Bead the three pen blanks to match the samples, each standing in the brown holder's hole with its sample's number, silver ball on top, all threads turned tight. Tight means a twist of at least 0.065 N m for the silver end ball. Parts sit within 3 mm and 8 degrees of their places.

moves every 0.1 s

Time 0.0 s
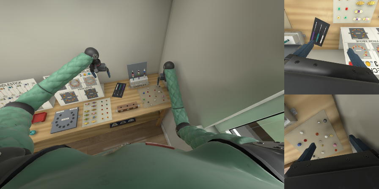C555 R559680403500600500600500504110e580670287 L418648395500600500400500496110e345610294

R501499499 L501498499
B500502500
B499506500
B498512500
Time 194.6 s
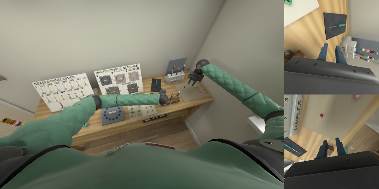C555 R620673395498600496588500452026e673609282 L549689387512566574530426560025e419640324

R531520517502464500500e493505509 L496500528486475476500
R531520517502464500500 L496500528486474477500
R531520518502464500500 L496499528487473477500e521514489
R529520517502465500500 L496499528487473479500
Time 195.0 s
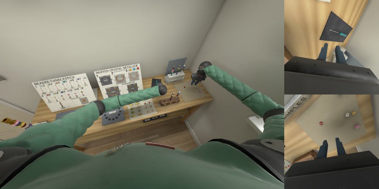C555 R633682403499600498600501502026e672609284 L548690399511576564480439576025e424647318

R529520517501465500500 L495499528488472480500
R529519517501465500500 L496500527488471481500
R530520517502465500500 L495500528487470481500
R526517514502468499500 L496499528487469483500
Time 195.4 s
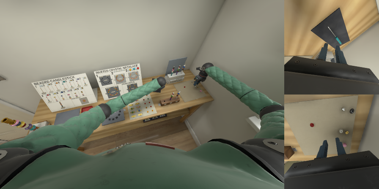C555 R644690409499600498590502543026e670609289 L547691409509583555441460570025e434652313

R521514511502473499500 L496499528488468484500e540499502
R514513507501483499500 L496499527488468485500
R509513505 L495499526488468486500
R503507502 L496499519490472489500
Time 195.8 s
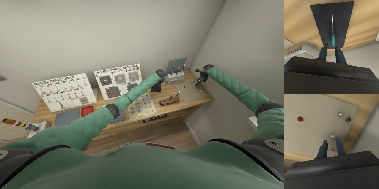C556 R652698414500600500572500569026e668610292 L544691422507591540407491536025e448652313

L497500513493477492500
L498505509496487496500
L498509507
L498506504
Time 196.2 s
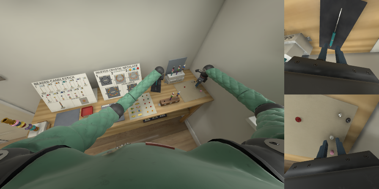C556 R652698414500600500572500569026e667610291 L544693427506594534401501515025e455651314

L499502501
hold
hold
hold
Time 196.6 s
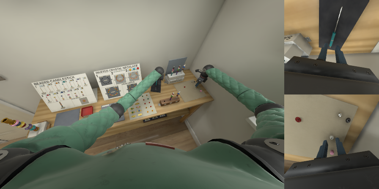C556 R652698414500600500572500569026e667610292 L544695427506594535401500516025e455651314

R499501499500497500500 L499507499
R499503499500493500500 L499516499
R499506499500490500500 L499521499
R500508500500489500500 L500518500
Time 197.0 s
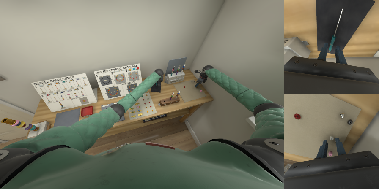C556 R652701414500600500565500576026e667611292 L544702428506594535401500516025e456652313

R500511499500491500500 L499515500
R499513499500494500500 L500511499
R499513498 L499506499
R498509499
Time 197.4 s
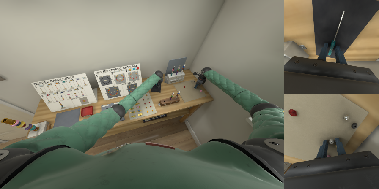C556 R652707414500600499559501581026e665613293 L544706428506594535401500516025e457652312

R500503499
hold
hold
L499498499500500500474
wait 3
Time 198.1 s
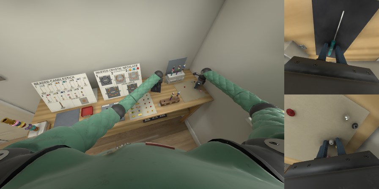C556 R653707415500600500559500581026e664613293 L544706428506594535401500516025e457652312

hold
hold
hold
hold
R499498499501500500484
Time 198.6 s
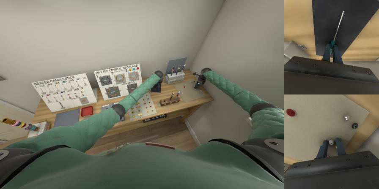C556 R653707415500600500559500581026e664613293 L544706428506594535401500516009e457652312

hold
hold
hold
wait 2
L499486498
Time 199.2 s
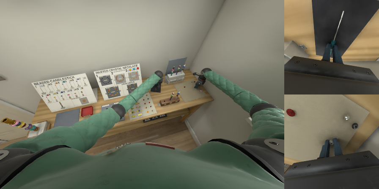C556 R653708415500600500559500581014e665613293 L544706428506594535401500516009e457652312

L500474498501501500500e500493509
L501469495503507502500
L502472491505515505500
L504476482508523509500
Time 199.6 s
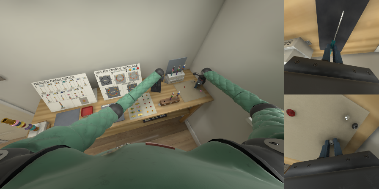C556 R652707415500600500559500581014e665613293 L545696426506592538403496525009e453651313

L506479477511529512500
L505486477513532514500
L504491481513533516500
L503493479513532517500e475489513
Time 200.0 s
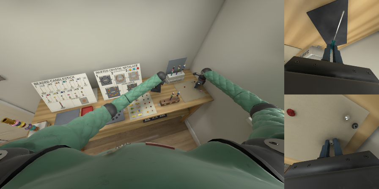C555 R653707415500600500559500581014e665613293 L547690419508587549421475556009e441651315

L504493475513532518500e474487514
L503493472512530518500
L504492472513529519500
L504492472513528521500
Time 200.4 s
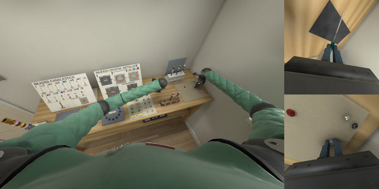C556 R653707415500600500559500581014e665613293 L549688409510579560462447576009e429647319

L505492472513527522500
L504493472513526523500
L504492472514526523500
L504492472514524523500e495477521
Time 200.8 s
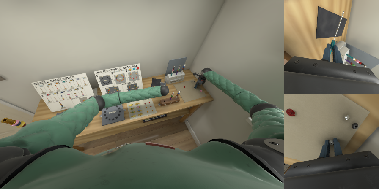C555 R653707415500600500559500581014e665613293 L551685396512568572517427566009e422640325

L504492472514524525500
L504492472514523526500
L504492472514521527500
L505491471515520527500
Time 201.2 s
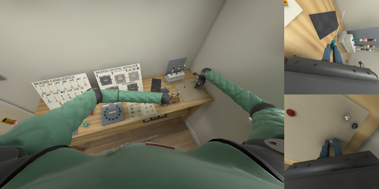C556 R653707415500600500559500581014e665613293 L553682385514557581561431539009e421630334

L505491471515519528500
L504492472514518528500e519474521
L504492472514517529500e523472522
L504491472515516530500
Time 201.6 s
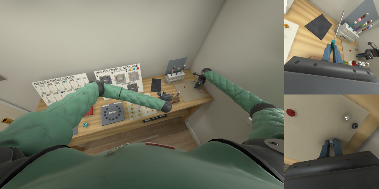C555 R653707415500600500559500581014e665613293 L556679374515545588591458506009e427619342

L503492473515514529500
L503493478513512527500
L502497485510509522500
L501503489507505513500
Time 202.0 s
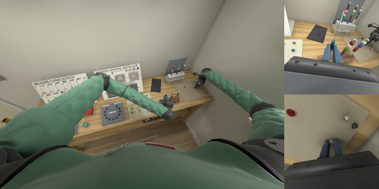C555 R653707415500600500559500581014e665613293 L557677365516534593599495484009e437610348

L500509491
L499507494
hold
hold
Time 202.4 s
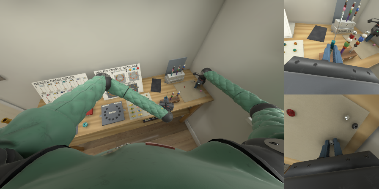C555 R653707415500600500559500581014e665613293 L557680363516532593599500483009e439611348

hold
hold
hold
L500499499
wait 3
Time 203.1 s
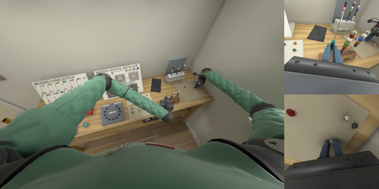C555 R653707415500600500559500581014e665613293 L557680363516533593599499483009e439612348

R499486498 L499503499e505499500
R497474497 L499507499
R489465493 L499510499
R477467488 L499510499
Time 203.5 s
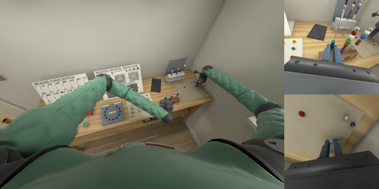C556 R651700414500600501559500581014e668610291 L557684363516533593599499483009e440612347

R467469482e507493496 L499511499
R458473478e506494496 L499512499
R455476475 L499513499
R453476475 L499512499
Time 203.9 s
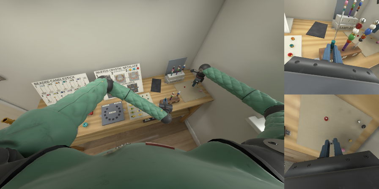C555 R634688405500600501559499581014e673606287 L557689363516532593599500483009e441615346

R453475474 L499510499
R452475475 L500506499
R452475475
R453475475 L499500499
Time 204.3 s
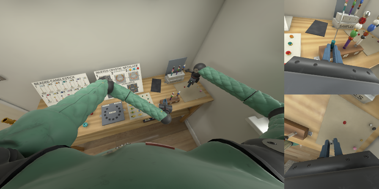C555 R615678395500600501559499581014e675605284 L557692363516532593599500483009e441617345

R453476474
R453476475499500500500
R453476475 L499500499499500501500
R452475475
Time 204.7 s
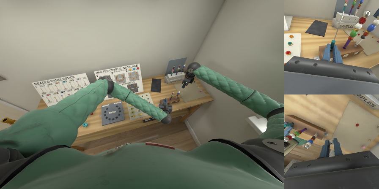C555 R597669385500600500559499581014e674606285 L558692363516532593599500483009e442617345

R452477475
R453479475
R452484474
R451490474
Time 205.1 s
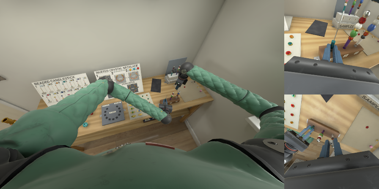C555 R580662376500600500559500581014e670610288 L558692364516532593599500483009e442617345

R454497475
R460500478
R468502482
R476503487
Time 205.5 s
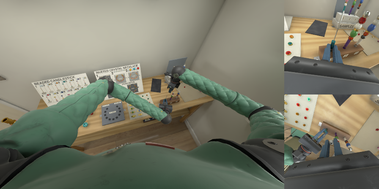C555 R564662367500600500559500581014e664617292 L558692363516532593599500483009e442617345

R482504490e491507506
R486504492
R490503494
R493502496
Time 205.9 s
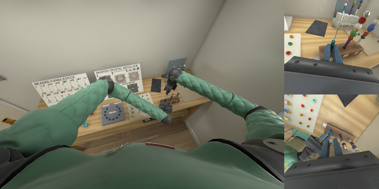C555 R558664364500600500559500581014e661619293 L558692363516533593599500483009e442617345

hold
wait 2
R499498498
hold
hold
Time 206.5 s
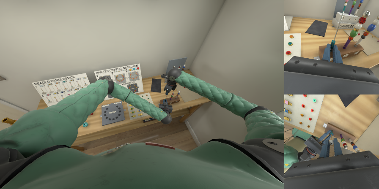C555 R557664364500600500559500581014e661620294 L558692363516533593599500483009e442617345

hold
R499500498
R500501497
R501502496
R501502495
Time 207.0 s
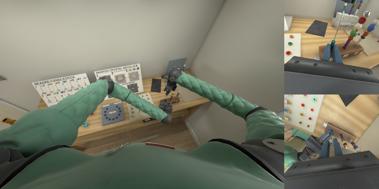C555 R558665363500600500559500581014e661620293 L558692363516533593599500483009e442617345

R500503495
R500504497
R499505498
R499505499
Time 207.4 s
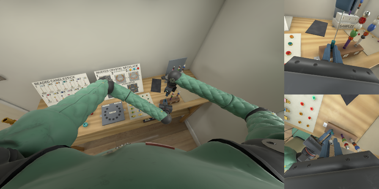C555 R558668362500600500559500581014e662620292 L558692364516533593599500483009e442617345

R499505499
hold
hold
hold
R499507499
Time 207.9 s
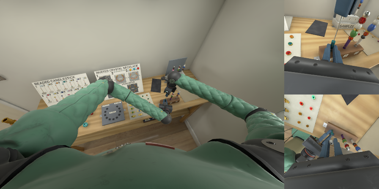C555 R558669362500600500559500581014e661621291 L558692363516533593599500483009e442617345

R499516499
R499523499
R499525499
R499524499
